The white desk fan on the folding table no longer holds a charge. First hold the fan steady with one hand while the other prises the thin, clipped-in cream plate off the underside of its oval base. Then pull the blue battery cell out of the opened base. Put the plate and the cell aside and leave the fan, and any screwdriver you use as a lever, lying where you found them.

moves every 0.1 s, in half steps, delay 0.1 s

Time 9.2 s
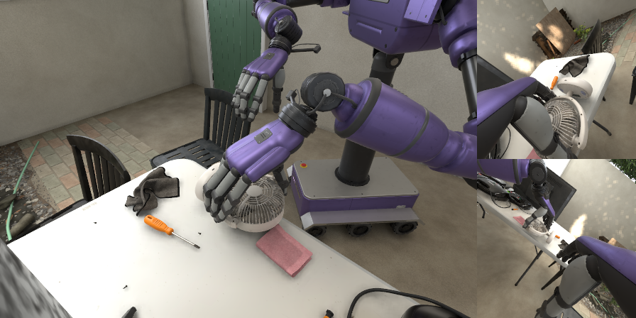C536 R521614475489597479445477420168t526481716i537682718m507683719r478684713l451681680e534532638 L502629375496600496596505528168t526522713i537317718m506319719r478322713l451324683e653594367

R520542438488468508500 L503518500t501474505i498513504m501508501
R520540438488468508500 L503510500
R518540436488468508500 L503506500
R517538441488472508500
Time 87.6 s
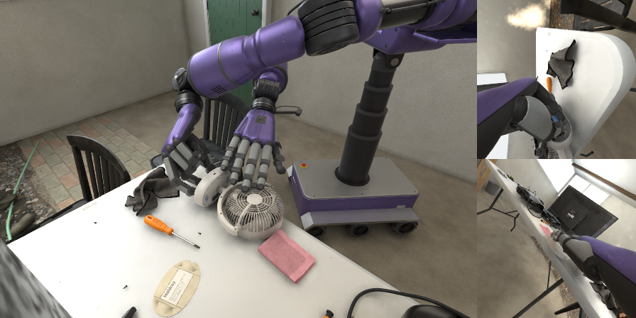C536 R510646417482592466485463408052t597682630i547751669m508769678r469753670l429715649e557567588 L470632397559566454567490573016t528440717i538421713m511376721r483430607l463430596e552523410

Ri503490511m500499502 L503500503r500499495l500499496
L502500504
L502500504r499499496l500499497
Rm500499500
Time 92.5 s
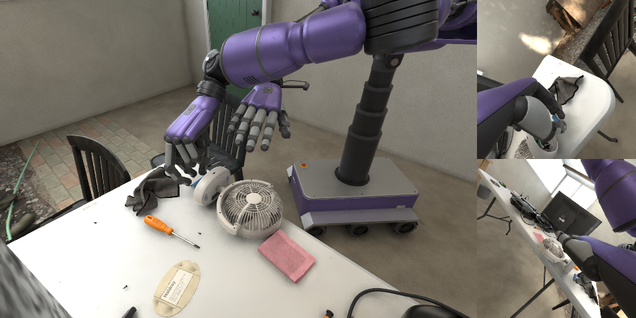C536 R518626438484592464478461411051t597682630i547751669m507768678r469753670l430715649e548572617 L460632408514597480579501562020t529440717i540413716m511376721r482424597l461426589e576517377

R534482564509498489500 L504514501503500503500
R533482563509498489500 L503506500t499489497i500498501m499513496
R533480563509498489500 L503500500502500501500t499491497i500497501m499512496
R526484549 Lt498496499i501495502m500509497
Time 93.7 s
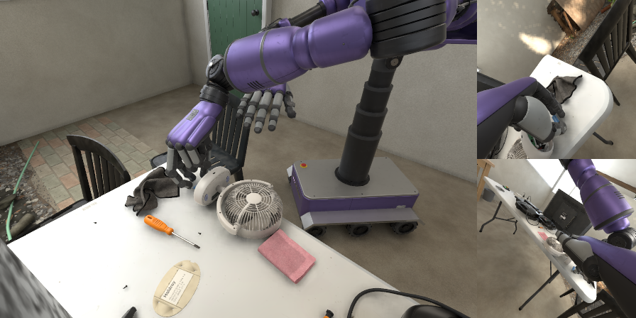C536 R526620457492595469474468409051t597682630i547751669m507768678r469753670l430715649e544569631 L460635408512598482579501562024t527443718i541407718m511378720r482424597l461426589e576517377

Lt499511500i501478502m500500499r500502507l501501506
L503500500t499518500i500472501m500496499r501506512l502504512
Lt499516501i500477500m500494500r501504513l501502507
Lt500509500r500501508
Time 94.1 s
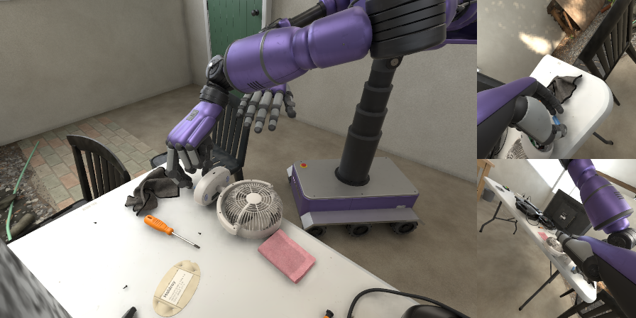C536 R526620457492595469474468409051t597682630i547751669m507768678r469753670l430715649e544569631 L460635408512598482579501562052t526457717i541382720m511376719r483430609l462431599e576518377

Lr500500504l501500503
Lr500500502l501500503
Ll501500503
L503490500l501501502
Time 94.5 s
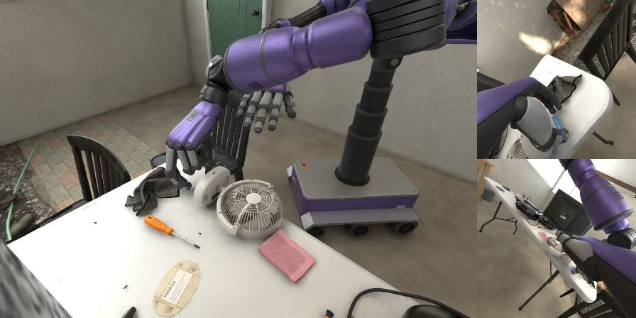C536 R526620457492595469474468409051t597682630i547751669m507768678r469753670l430715649e544569631 L460635408512598482579501562062t526462717i541374719m511374719r483430615l462430602e576518377

L503478500
L502460501
L503444500
L511424494503502500500e505474497
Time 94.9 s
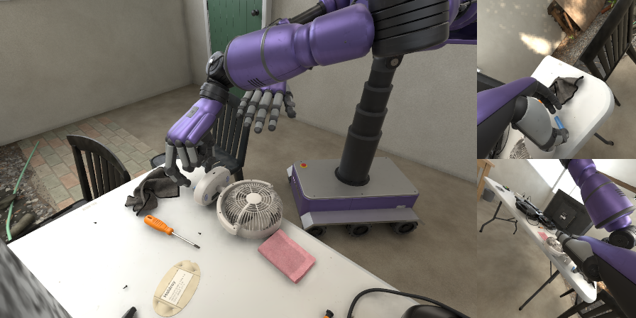C536 R526620457492595469474468409051t597682630i547751669m507768678r469753670l430715649e544569631 L460630408512598482579502562062t526463717i541374719m511374719r483430615l463431604e578515375

L516416488503504500500e515468489
L515440489
L508480497501502498500
hold
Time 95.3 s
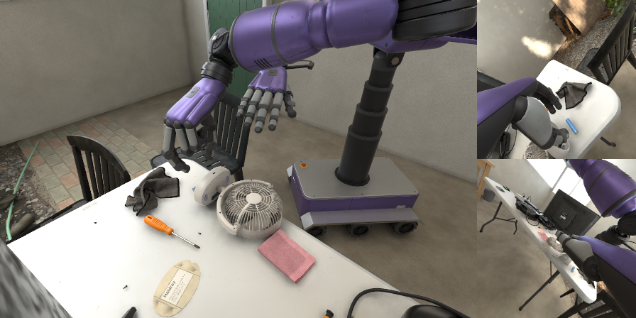C536 R527620457492595469475468409051t597682630i547751669m507768678r469753670l430715649e544568631 L463616407510598483580502560062t526463717i541374719m511374719r483430615l463431604e583509371

hold
L519458487502502501500t500504500i500495500m500496500
L537426473503508503500t500513500i500487500m500487500
L555426455506512505500t500513500i500487500m500487500
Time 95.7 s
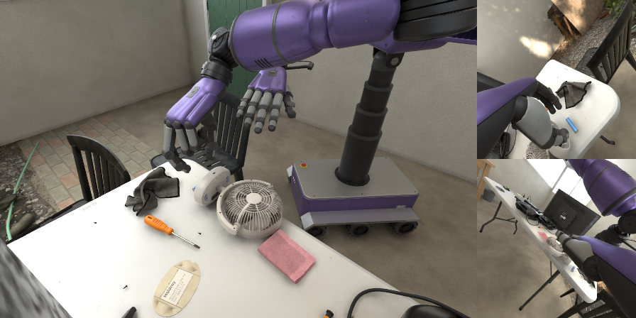C536 R526620457492595469474468409051t597682630i547751669m507768678r469753670l430715649e544568631 L464612405509598483581502559068t526465717i541371719m511371719r483430615l463431604e589508366

L570456444509514505500
Re498500499 L578484435512516505500e605512438
L582498431512518505500
L582504431512516505500
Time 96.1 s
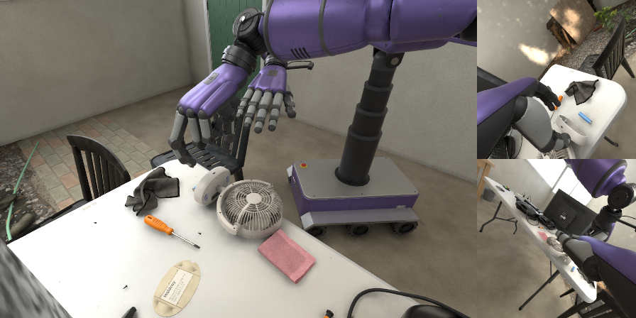C536 R526620457492595469475468409051t597682630i547751669m507768678r469753670l430715649e544569631 L476604396503599487587504550090t526476717i541360719m512360719r483430615l463431604e608508355

L582510434512514505500
L582520434513514503500
L578526435510514504500
L562520448507510504500
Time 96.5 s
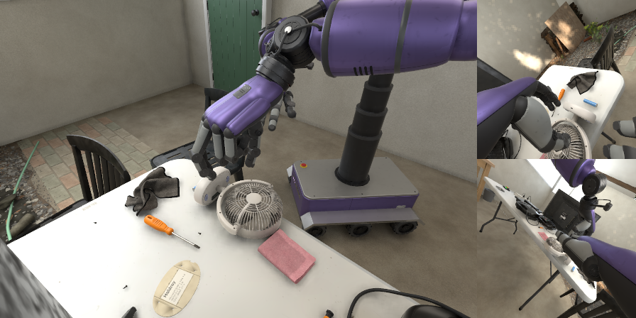C536 R526620457492595469475468409051t597682630i547751669m507768678r469753670l430715649e544569631 L492606382497600494592505539090t526476717i541360719m512360719r483430615l463431604e638515344

L544514464506506502500
L523506483
hold
hold
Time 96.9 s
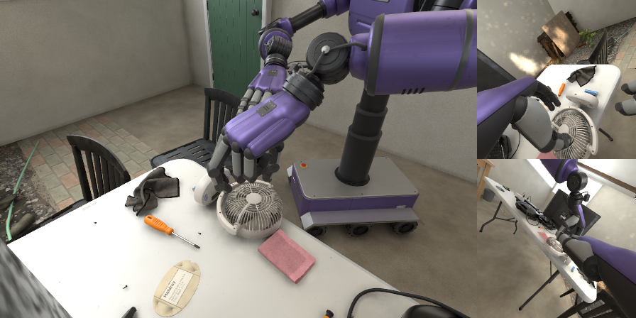C536 R526620457492595469474468409051t597682630i547751669m507768678r469753670l430715649e544569631 L502610374494600499594506533090t526476717i541360719m511360719r483430615l463431604e655519341

L502496501
hold
hold
Lt500502501i500496500
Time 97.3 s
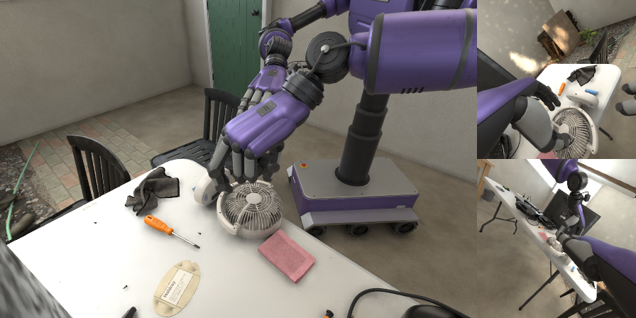C536 R526620457492595469474468409051t597682630i547751669m507768678r469753670l430715649e544569631 L502610374495600498594505534090t526476717i541360719m511360719r483430615l463431604e654519341

Lt500517501i500479498m499489499r500502507l500501502
Lt499539496i498459492m498470496r498490544l501502526
Lt502554488i496455489m497452490r494434582l496473568
Lt504545485i496460486m497455487r493381569l487408573
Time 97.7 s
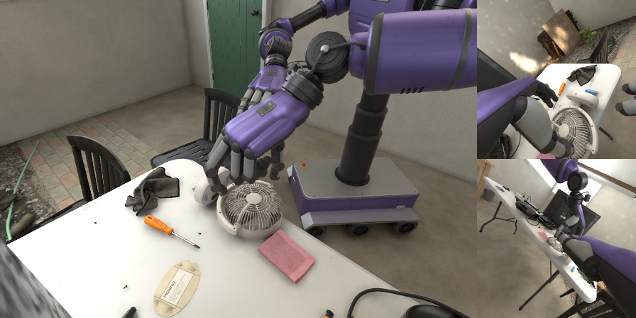C536 R526620457492595469474468409051t597682630i547751669m507768678r469753670l430715649e544569631 L502610374495600498594505534149t526507716i540326714m510336717r482427650l464435624e654519341

Lt501526488i498475489r497389529l487367522
Lt495510494m499483493r502434495l488405487
Lt497503497m499491496r502474492l501465483
Lr501489495l502490492
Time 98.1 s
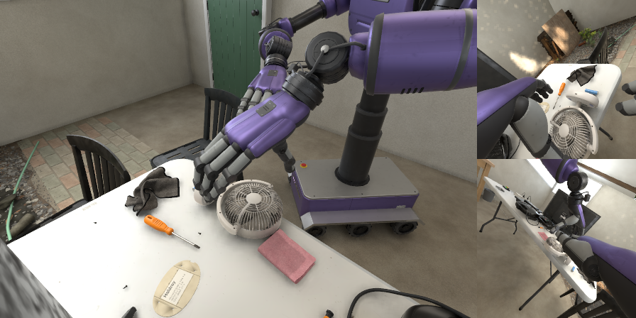C536 R526620457492595469474468409051t597682630i547751669m507768678r469753670l430715649e544569631 L502610374495600498594505534168t525543702i537294701m507294703r478297698l448302667e654519341

L503516500
L503550500
L503576500
L503582500
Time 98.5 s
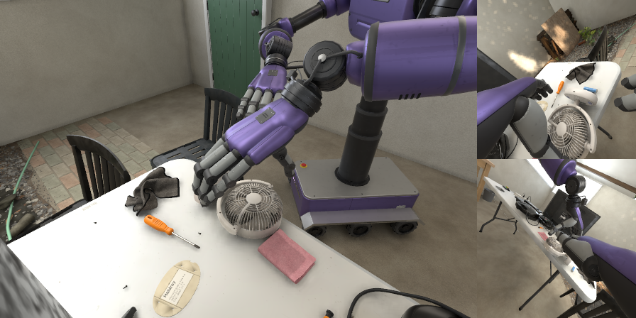C536 R526620457491595469474468409051t597682630i547751669m507768678r469753670l430715649e544569631 L502619374496600498594505534168t525543701i537293701m507293702r478292696l451296662e652519342

L503570503
L503558503
L503544500
L503532500
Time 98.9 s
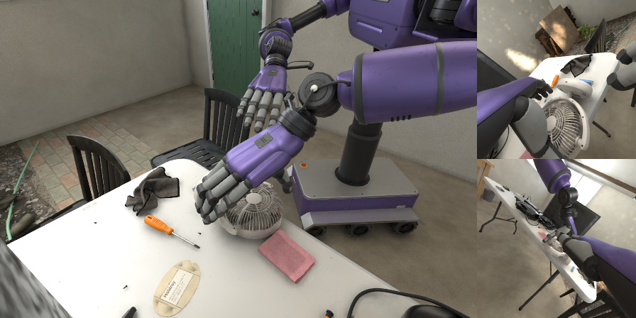C536 R526620457491595469474468409051t597682630i547751669m507768678r469753670l430715649e544569631 L502632374496600498594505534168t525543701i537293701m507293702r478292696l451296662e648521342

L503518503
hold
hold
hold
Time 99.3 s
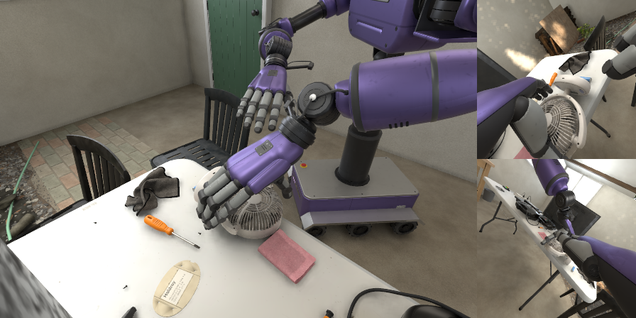C536 R526620457492595469474468409051t597682630i547751669m507768678r469753670l430715649e544569631 L502635374495600498594505534168t525543701i537293701m507293702r478292696l451296662e648521342

hold
Lt501493504i500508507m500509507r500508507l500511509
Lt501488508i500512510m500512510r500512510l500515512
Lt501489507i500513510m500512510r500512509l500513510
Li500513508m500512508r500512508l500510507
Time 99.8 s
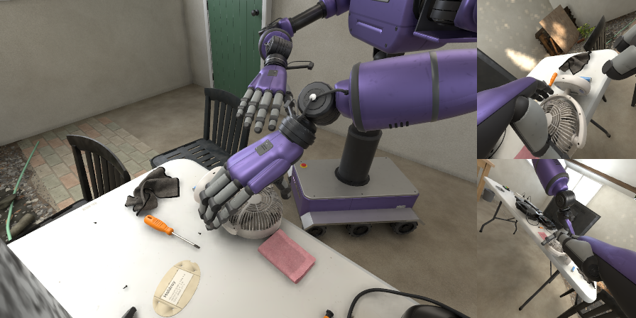C536 R526620457492595469474468409051t597682630i547751669m507768678r469753670l430715649e544569631 L502635374495600498594505534168t526537705i537300708m507301709r478300702l451306671e648521342

Li500513508m500512507r500511507l500509506
Lt500497502i500506503m500506503r500505503l500505503
Lt500491505i499500500m500504502r500505503l500503502
Lt500494503i500501500m500501500r500506502l500503502
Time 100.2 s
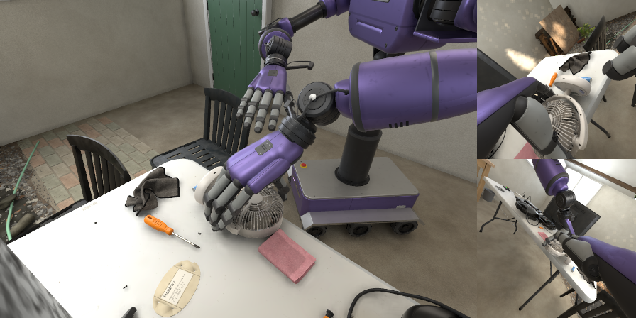C536 R526620457492595469474468409051t597682630i547751669m507768678r469753670l430715649e544569631 L502635374495600498594505534168t526528711i537315717m507315718r478313711l451318679e648521342

Lt500491502i500508503m500504501r500507501l501504503
Lt500484503i500514505m500506501
Lt500477504i499516505m500508501r500502500
Li499517505
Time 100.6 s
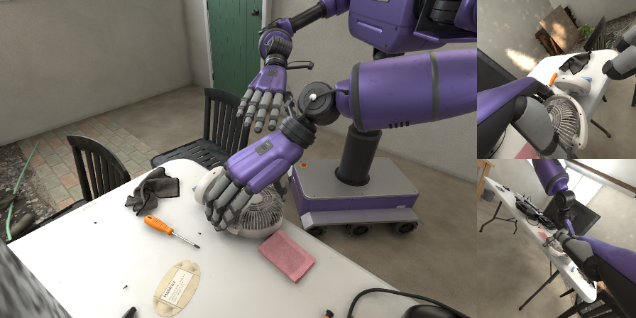C536 R526620457492595469474468409051t597682630i547751669m507768678r469753670l430715649e544569631 L502635374495600498594506534168t526521713i537314717m507318719r478320712l451323682e648521342

Lt500478504i499520506m500509501r500502500l500501501
Lr500503500
Lr500504501
L503500500
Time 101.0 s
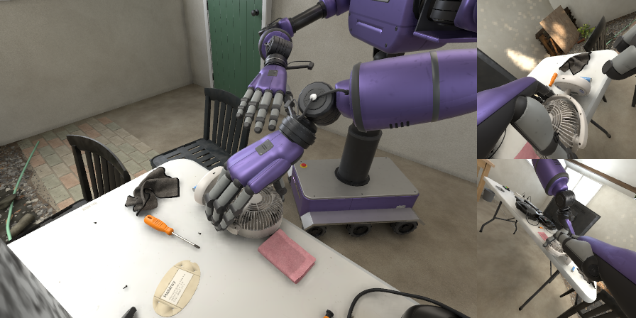C536 R526620457492595469474468409051t597682630i547751669m507768678r469753670l430715649e544569631 L502635374495600498594506534168t527521713i537314717m507319719r478322712l451323682e648521342

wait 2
L503492500
L503486500
L502474501
L503466497500498500500
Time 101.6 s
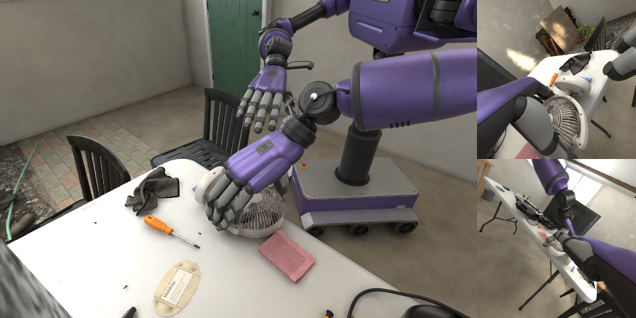C536 R526620457492595469474468409051t597682630i547751669m507768678r469753670l430715649e544569631 L502634374495600498594505534168t527522713i537315717m507320720r478323713l451324683e648521342

L513458476500492500500
L525458456500484500500
L533470438501478498500
L534486434501476498500
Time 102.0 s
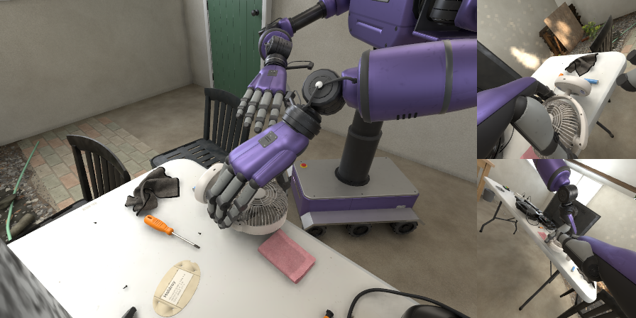C536 R526620457492595469474468409051t597682630i547751669m507768678r469753670l430715649e544569631 L505626368495600497591506542168t527522713i537315717m507320720r478323713l451324683e655521341

L534498431500474500500
L535500432500474500500
L537496431500474500500
L535494432500476500500t499476505i498518505m501506500r501502500
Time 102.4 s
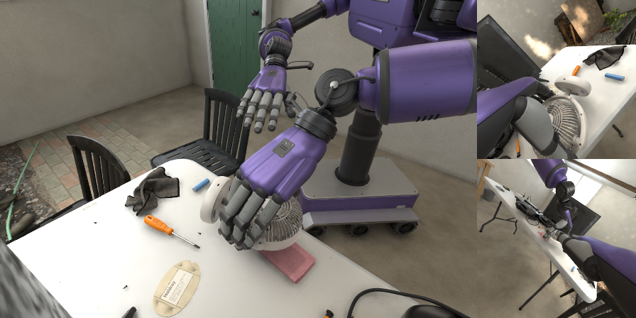C536 R526620457492595469474468409051t597682630i547751669m507768678r469753670l430715649e544569631 L512625354495600497581505558168t526522713i537315717m507320720r478323713l451324683e661521341

L535496432498476499500
L535498432498476499500
L534498434498474499500e483506501
L533498435498476499500e480508501
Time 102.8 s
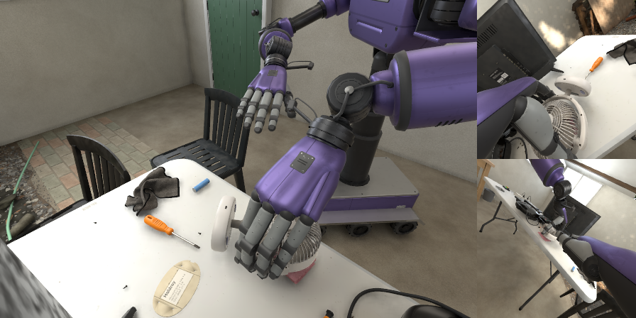C536 R526620457492595469474468409051t597682630i547751669m507768678r469753670l430715649e544569631 L519625339496600497569505572168t526523713i537316718m507320719r478323713l451324683e666521341

L528502447498482499500e477506502
L521506460497486500500e473502500
L515508473497490500500e469500502
L511508481e467500501
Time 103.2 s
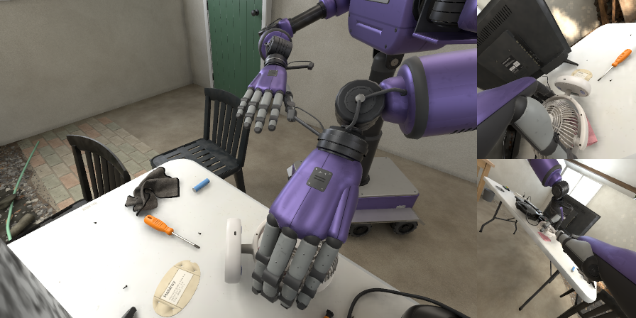C536 R526620457492595469474468409051t597682630i547751669m507768678r469753670l430715649e544569631 L524627329497600496559505581168t526523713i537316718m507320719r478323713l451324683e668522341

L506502490497498500500e467500501
Lt501475505i498516505m501506501e467500501
hold
L502496501500500500500
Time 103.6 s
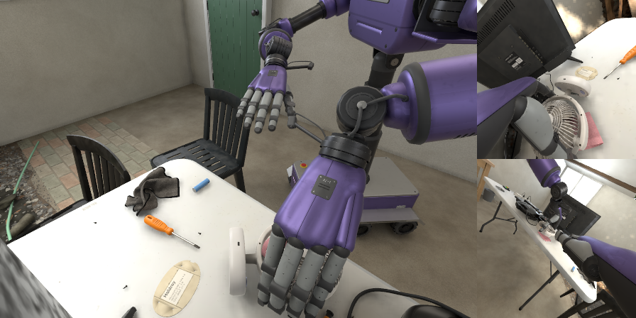C536 R526620457492595469474468409051t597682630i547751669m507768678r469753670l430715649e544569631 L525628327497600496557505582168t526523713i537315717m507320719r478323713l451324683e668522341

hold
hold
L503504500
L503512497
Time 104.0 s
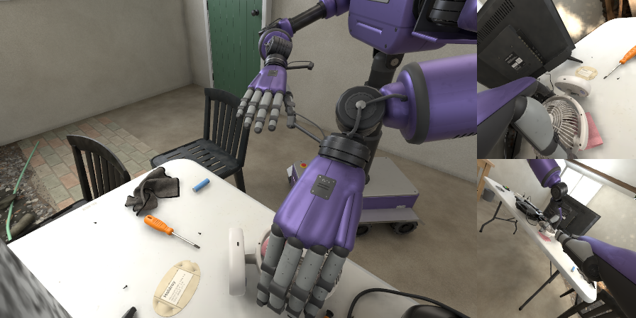C536 R526620457492595469474468409051t597682630i547751669m507768678r469753670l430715649e544569631 L525628327498600496557505582168t526523713i537313717m507320720r478323713l451324683e667522341

L503516497
L501512498500500503500
L502504501
L504500501
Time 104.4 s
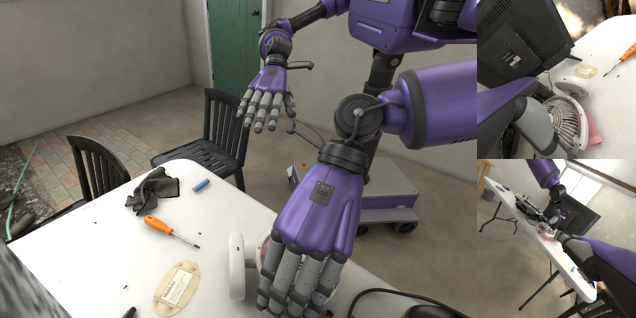C536 R526620457492595469474468409051t597682630i547751669m507768678r469753670l430715649e544569631 L525632326497600496557505582168t526523713i537313717m507320720r478323713l451324683e667522341

hold
hold
hold
L502502501500500497500
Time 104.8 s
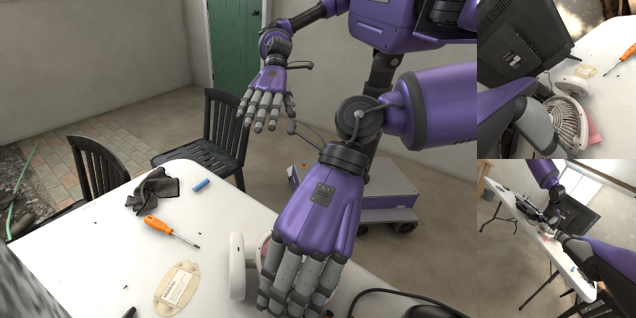C536 R526620457492595469474468409051t597682630i547751669m507768678r469753670l430715649e544569631 L525632326497600496557505582168t526523713i537313717m507320720r478323713l451324683e667522341

L500506500500500494500
hold
hold
hold
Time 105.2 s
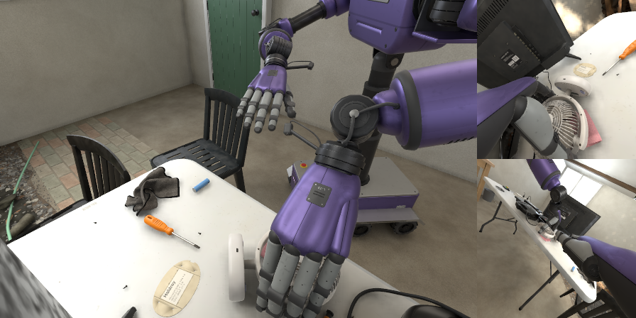C536 R526620457492595469474468409051t597682630i547751669m507768678r469753670l430715649e544569631 L525633326500600496557503582168t526523713i537313717m507320720r478323713l451324683e665522341

hold
L502496501
hold
hold
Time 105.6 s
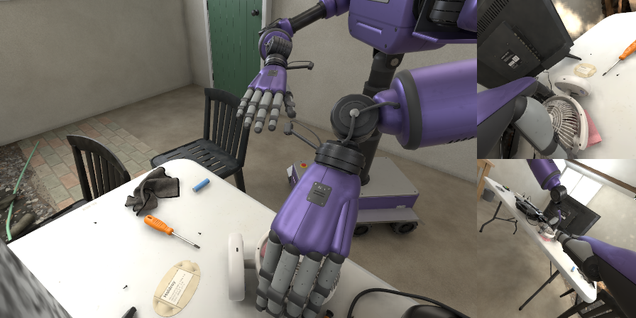C536 R526620457492595469474468409051t597682630i547751669m507768678r469753670l430715649e544569631 L525632326500600496557504582168t526523713i537313717m507320720r478323713l451324683e665522341

Lt501474505i497519505
hold
L502496501
hold
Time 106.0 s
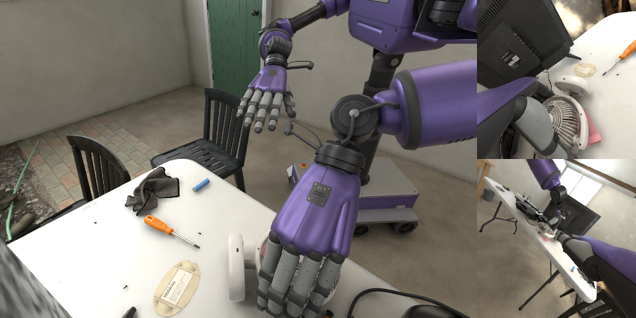C536 R526620457492595469474468409051t597682630i547751669m507768678r469753670l430715649e544569631 L525633326500600496557504582168t527522713i537316717m507320720r478323713l451324683e665522341

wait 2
L503496500
L503498500t500486503i499508503m501503500
Lt500499500i500501500m500501500r500501500
Lt500502499i500501500m500499500r500499500l500499499
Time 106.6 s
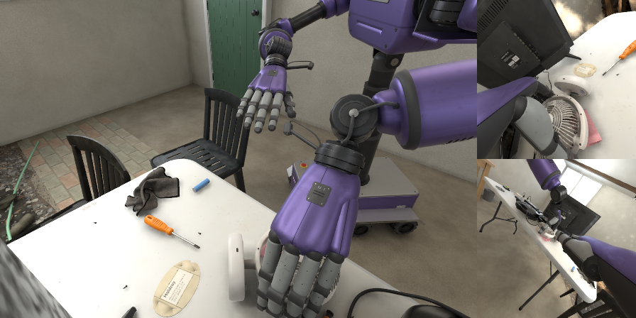C536 R526620457492595469474468409051t597682630i547751669m507768678r469753670l430715649e544569631 L525633326500600496557504582168t527523713i537312716m507319719r478323713l451324683e664522341

Lt500502498i500500499m500497499r500497500l500498499
Lt500500499i500493497m500495499r500495500l500496498
Lt500503497i500490494m500489495r500489497l500493496
Lt500512492i500481484m500481487r500483490l500479485
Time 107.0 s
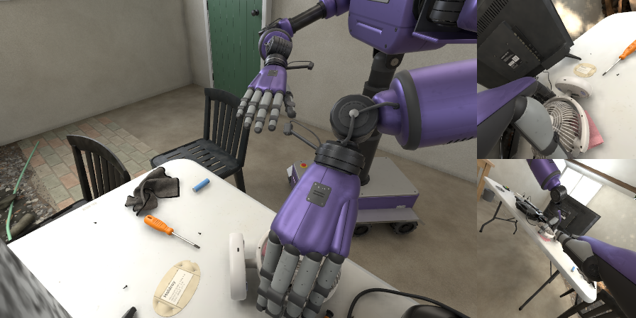C536 R526620457492595469474468409051t597682630i547751669m507768678r469753670l430715649e544569631 L525633326500600496557504582168t527529710i537312716m507316718r478319713l452322681e665522341

Lt508516491i500483486m500487489r500477485l501481487
Lt501510494i500489490m500486489r500485489
Lt497503498r500490493
Lm500495497l498493494
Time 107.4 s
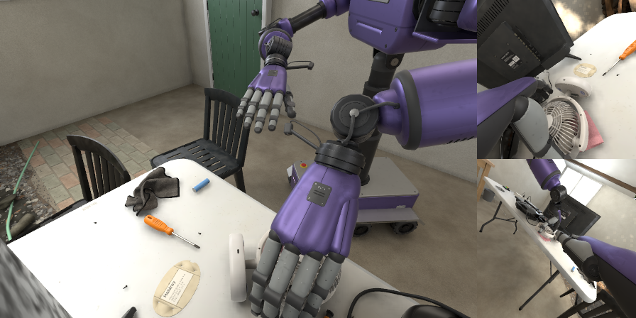C536 R526620457492595469474468409051t597682630i547751669m507768678r469753670l430715649e544569631 L525633326499600496557504582168t530544701i537294701m507296704r478296698l453304669e665522341

Li500500501l498493494
Li500500501l498493494
hold
hold
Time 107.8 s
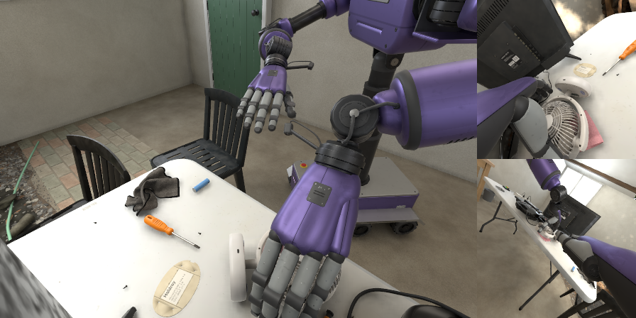C536 R526620457492595469474468409051t597682630i547751669m507768678r469753670l430715649e544569631 L525633326499600496557504582168t527544701i537293701m507293702r478292696l451297663e665522341

hold
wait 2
L503494500
L503490500
L504476498
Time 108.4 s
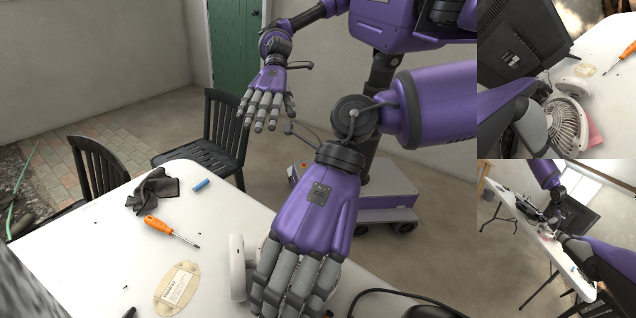C536 R526620457492595469474468409051t597682630i547751669m507768678r469753670l430715649e544569631 L525632326499600496557504582168t527544701i537294701m507293702r478292696l451296662e665522341

L506452500
L503428500
L502410501
L503404503
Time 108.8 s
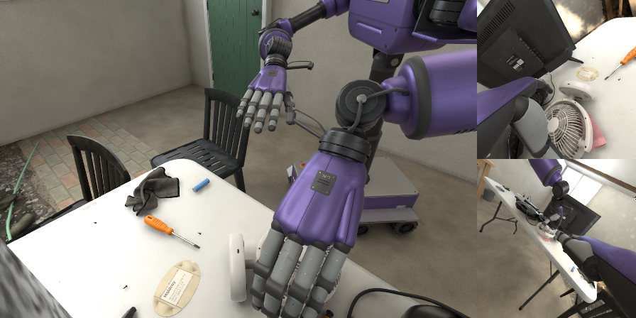C536 R526620457492595469474468409051t597682630i547751669m507768678r469753670l430715649e544569631 L525623326499600496557504582168t527544701i537294701m507293702r478292696l451296662e668522341

L509404505
L519410514
L533420532
L548434545
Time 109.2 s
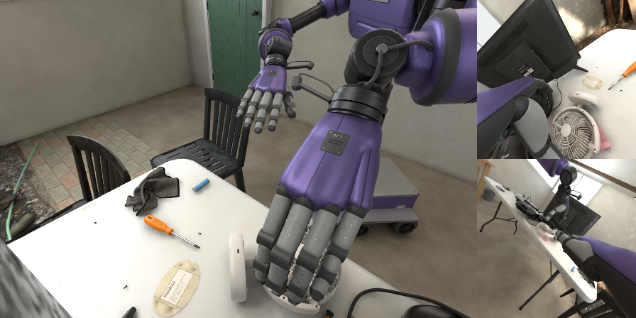C536 R526620457492595469475468409051t597682630i547751669m507768678r469753670l430715649e544569631 L527602329498600495557505582168t527544701i537294701m507293702r478292696l451296662e675521341

L559444551e509506502
L563450555e507510504
L565454557e504508501
L551462545
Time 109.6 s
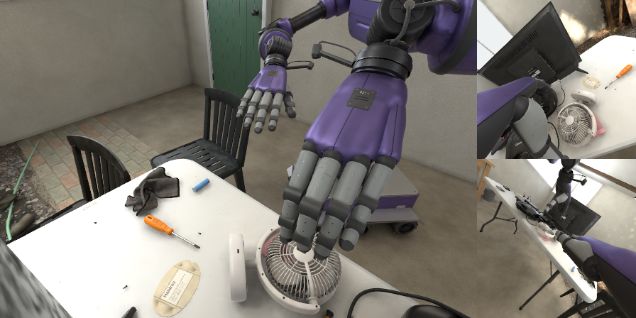C536 R526620457492595469475468409051t597682630i547751669m507768678r469753670l430715649e544569631 L539590340497600494557507582168t527544701i537294701m507293702r478292696l451296662e686524343

L530482524
hold
hold
L500498500
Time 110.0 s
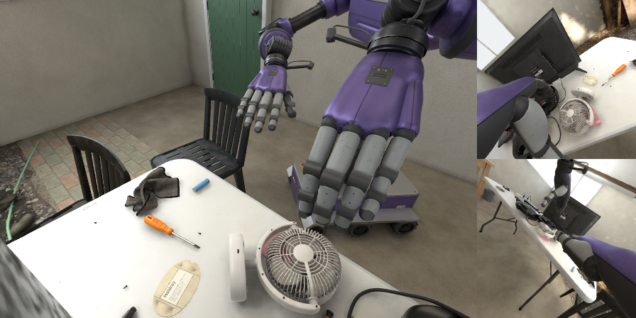C536 R526620457492595469474468409051t597682630i547751669m507768678r469753670l430715649e544569631 L544587344498600495557505582168t527544701i537294701m507293702r478292696l451296662e687524343

hold
hold
L503496503
hold
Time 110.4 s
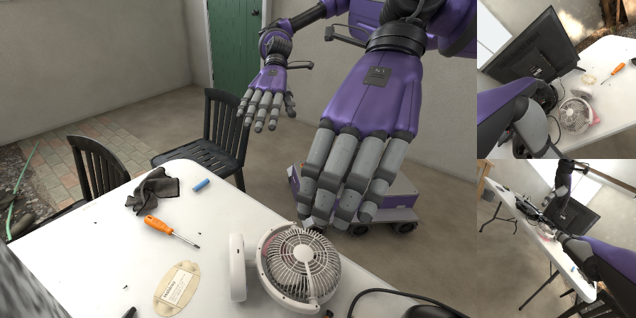C536 R526620457492595469474468409051t597682630i547751669m507768678r469753670l430715649e544569631 L544586344499600496557504582168t527544701i537294701m507293702r478292696l451296662e687524343

hold
hold
hold
hold
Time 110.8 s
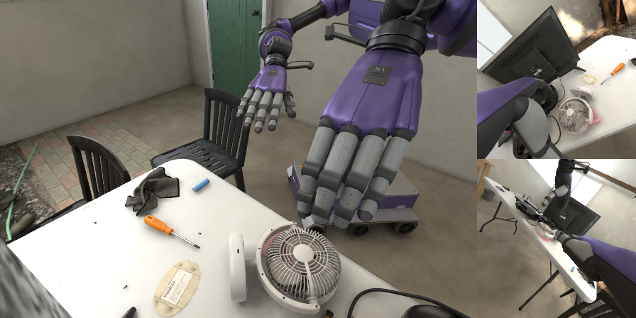C536 R526620457492595469474468409051t597682630i547751669m507768678r469753670l430715649e544569631 L544586345499600496557504582168t527544701i537294701m507293702r478292696l451296662e687524343

hold
hold
hold
hold
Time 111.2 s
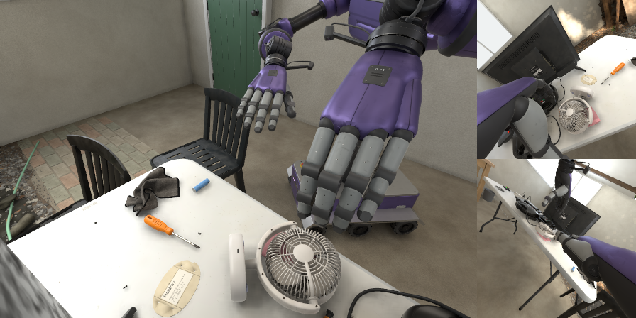C536 R526620457492595469474468409051t597682630i547751669m507768678r469753670l430715649e544569631 L544586345499600496557504582168t527544701i537294701m507293702r478292696l451296662e686524343

hold
hold
hold
